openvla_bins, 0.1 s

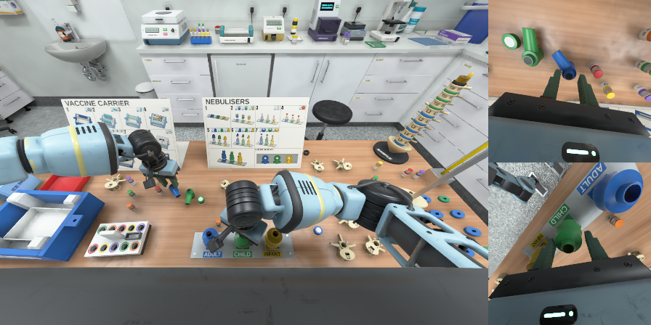R -3 215 484, -1 64 77, -84 -42 34, 56. L -284 83 627, 0 64 77, -99 -9 7, 33. Base. Head 0 50. Camera 592, 0 -64 -77

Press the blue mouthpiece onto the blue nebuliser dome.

128 128 128 128 128 128 129 128 129 130 128 128 128 77 128 128 128 128 128
